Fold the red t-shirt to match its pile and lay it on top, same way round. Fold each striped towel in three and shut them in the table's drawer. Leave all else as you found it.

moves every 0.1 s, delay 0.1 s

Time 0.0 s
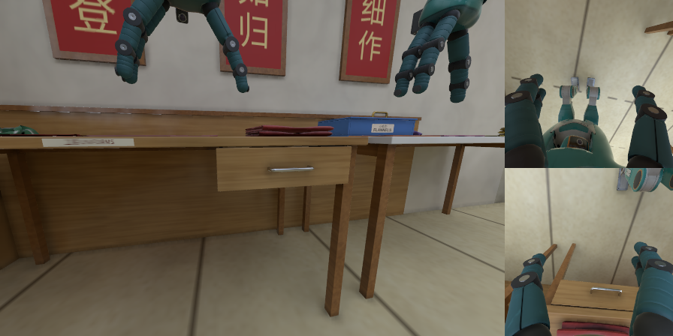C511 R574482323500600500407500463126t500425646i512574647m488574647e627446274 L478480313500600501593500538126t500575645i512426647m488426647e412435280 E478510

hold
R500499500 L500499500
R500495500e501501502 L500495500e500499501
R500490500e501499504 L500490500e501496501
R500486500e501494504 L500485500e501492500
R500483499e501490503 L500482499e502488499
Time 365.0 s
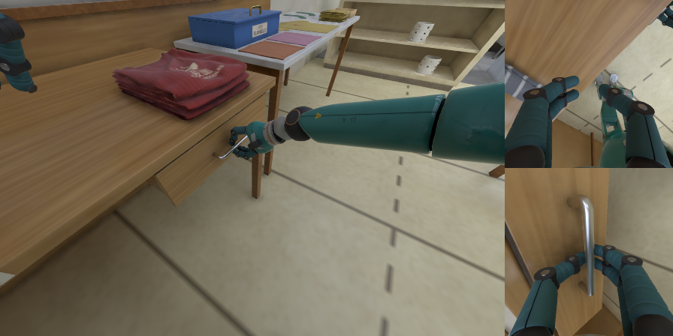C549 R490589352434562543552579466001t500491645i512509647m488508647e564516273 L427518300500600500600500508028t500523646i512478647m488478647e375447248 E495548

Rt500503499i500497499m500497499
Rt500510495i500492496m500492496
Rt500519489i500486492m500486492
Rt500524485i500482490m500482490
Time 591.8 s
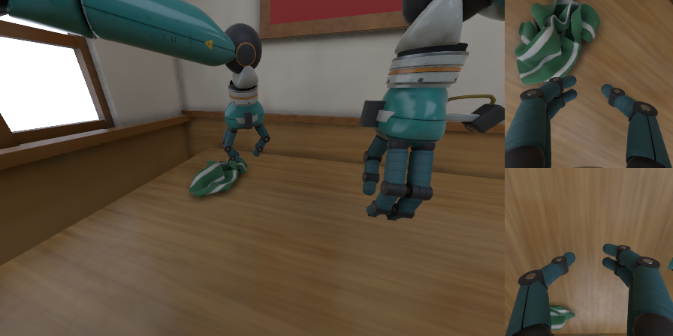C526 R547537302500600500470500405040t500471646i512528647m488528647e598480249 L495540360502593537598490519036t500527646i512474647m488474647e429472305 E518525

L498502522505515502500
L497502521505514503500
L498502519505513502500
L498503518505513502500
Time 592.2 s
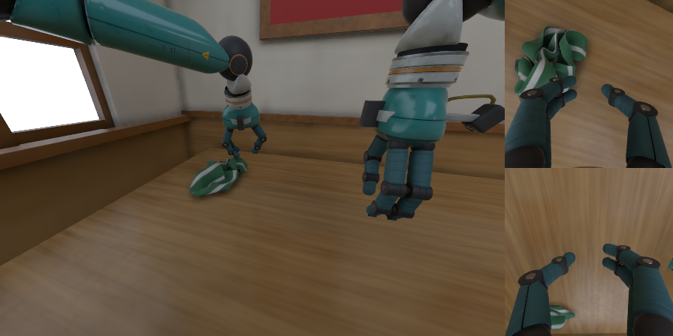C526 R547537302500600500470500405040t500471646i512528647m488528647e598480249 L494541369507590543600494497036t500527646i512474647m488474647e428473305 E518525

L497502517504512502500
L498502515504511502500
L499501514504510501500
L498501513503509501500
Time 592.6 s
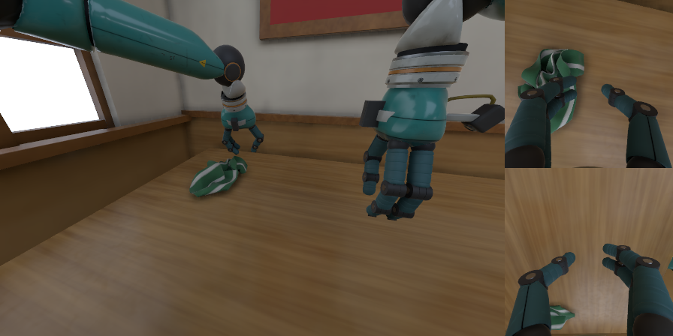C526 R547537302500600500470500405040t500471646i512528647m488528647e599480249 L494542377512588546598497479036t500527646i512474647m488474647e428475305 E518525

L498501511503507501500
L499502509503506501500
L500501505
hold
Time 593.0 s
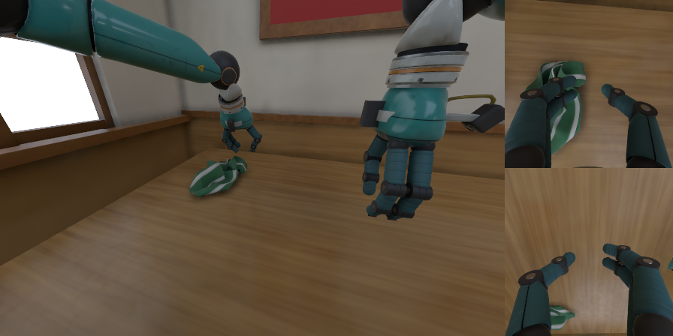C526 R547537302500600500470500405040t500471646i512528647m488528647e599480249 L493542381516586548595500469036t500527646i512474647m488474647e429476305 E518525

hold
L500500500
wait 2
L500501500
L499502500
hold
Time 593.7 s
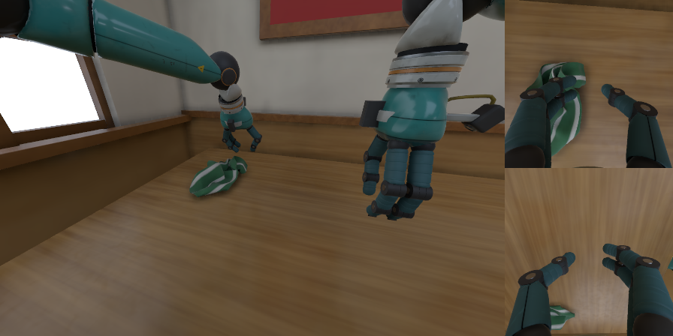C526 R547537302500600500470500405040t500471646i512528647m488528647e598480249 L493542381516586548595500469036t500527646i512474647m488474647e429476305 E518525

hold
L500500500500501500500
hold
L501502502500499501500
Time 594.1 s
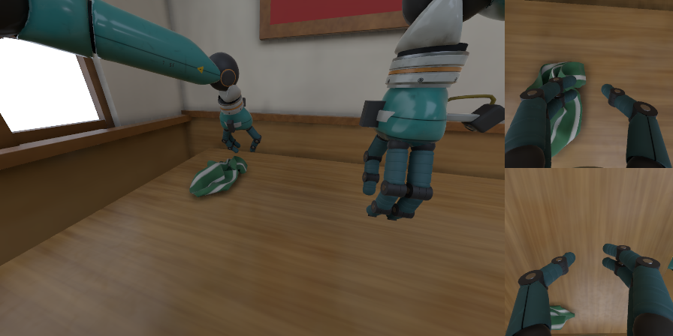C526 R547537302500600500470500405040t500471646i512528647m488528647e598480249 L493543381516586548595500468036t500527646i512474647m488474647e428476305 E518525

L501505506502497502500
L502509510504495503500
L502512513505494504500
L503514513506494505500
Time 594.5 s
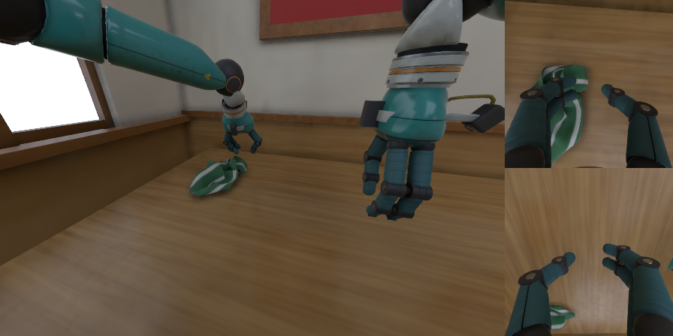C526 R547537302500600500470500405040t500471646i512528647m488528647e599480249 L493545384511585552596504473036t500527646i512474647m488474647e432478305 E518525

L503514513506493505500
L503515512507492505500
L503515510507492505500
L503516508506494505500
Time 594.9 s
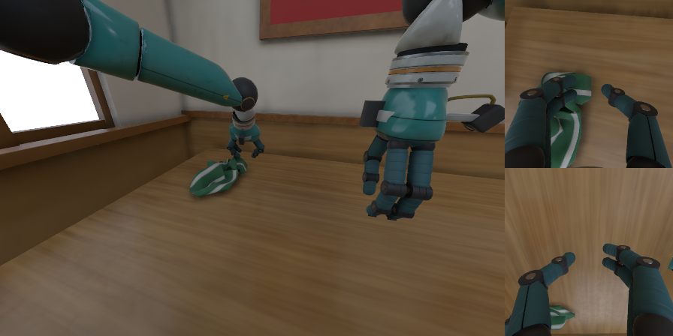C526 R547537302500600500470500405040t500471646i512528647m488528647e598480249 L494551390499580560598513484036t500527646i512474647m488474647e443482304 E518525

L502515507
L501515505
L501514504
L502513504
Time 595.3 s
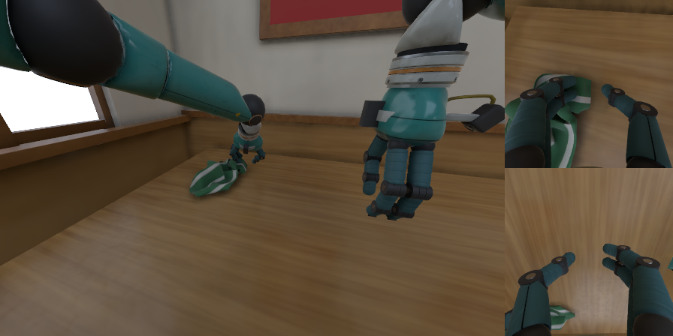C526 R547537302500600500470500405040t500471646i512528647m488528647e598480249 L495558393494578563598517489036t500527646i512474647m488474647e452488302 E518525

L501512503
L501511502
L500510501
L500507500
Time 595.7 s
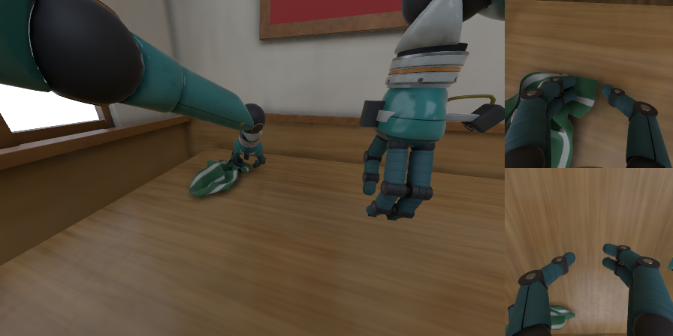C526 R547537302500600500470500405040t500471646i512528647m488528647e598480249 L496563394494577563598517489036t500527646i512474647m488474647e459493299 E518525

L500504500
Lm500499500
hold
hold
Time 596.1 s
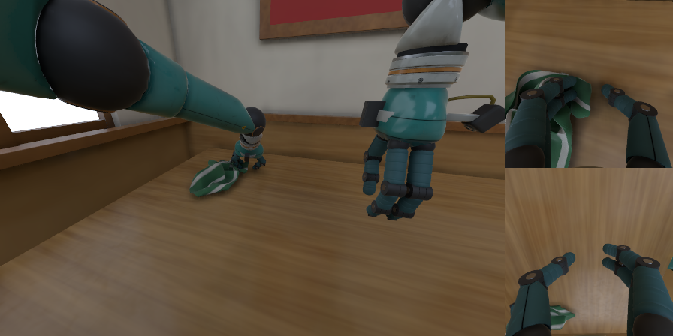C526 R547537302500600500470500405040t500471646i512528647m488528647e599480249 L496564394494577563598517489037t500527646i512474647m488474647e460494298 E518525

hold
hold
L500501500t500500499
L500502500
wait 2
L499502500
Lm500501500
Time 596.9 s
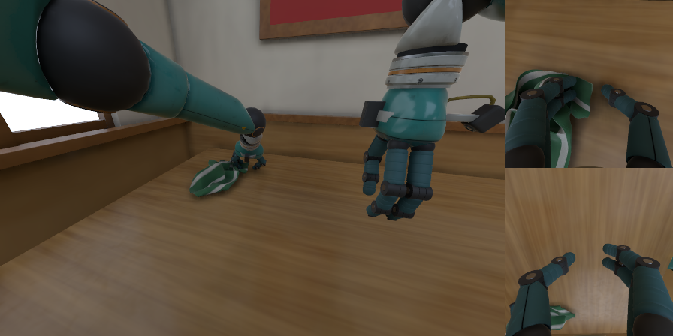C526 R547537302500600500470500405040t500471646i512528647m488528647e598480249 L496564394494577563598517489036t500527645i512474647m488474647e461495298 E518525

hold
L500503500t500500501
hold
hold
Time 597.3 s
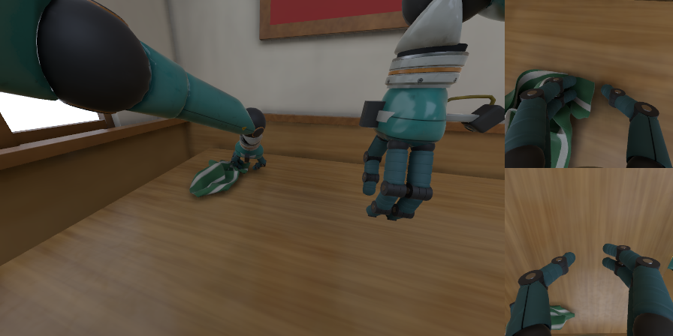C526 R547537302500600500470500405040t500471646i512528647m488528647e598480249 L496564394494577563598517489036t500527645i512474647m488474646e461495298 E518525

hold
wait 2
Lt500497500i500505499m500503500
Lt500496500i500506499m500505500
L498502501t500496500
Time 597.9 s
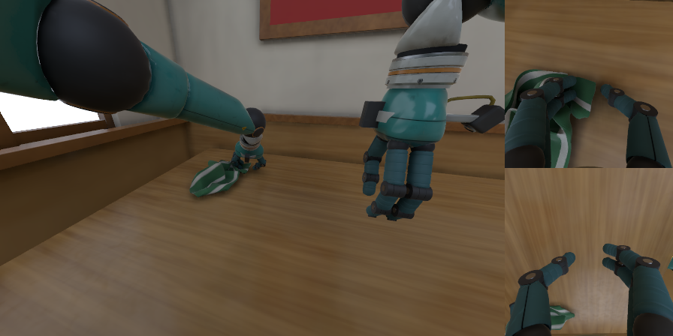C526 R547537302500600500470500405040t500471646i512528647m488528647e598480249 L496564394495577563598516488035t500526645i512474647m488474647e461495298 E518525

Lt500496500i500505500m500505500
Lt500496500i500504500m500505500
Lt500496500i500504500m500505500
Lt500496500i500505500m500505500
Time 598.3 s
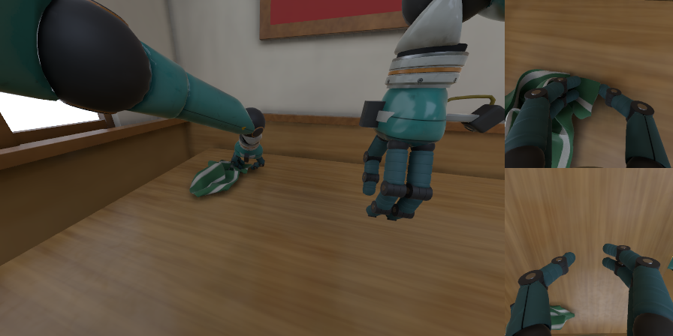C526 R547537302500600500470500405040t500471646i512528647m488528647e599480249 L495564394494577563598517489025t500521645i512481646m488478646e461495297 E518525

Lt500496500m500505500
L502502499500500499500t500496500i500504500m500505500
Lt500496500i500505500m500506500
L501503500t500496500
